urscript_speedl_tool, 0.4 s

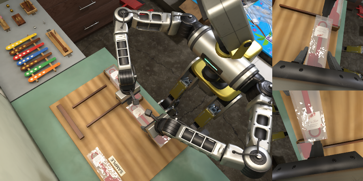R 7 988 450, 8 99 -9, -77 0 -64, 0. L 100 972 337, -32 87 38, 77 0 64, 61. Base. Camera 1065, 4 88 46, 100 -4 0

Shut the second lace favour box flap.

speedl(in_tool([0.043, -0.001, 0.008, 0.01, -0.04, 0.00]), a=5) # right
rq_move(254) # right
speedl(in_tool([0.000, 0.000, 0.000, 0.00, 0.00, 0.00]), a=5) # left
rq_move(124) # left
set_base([0.000, 0.000, 0.000])
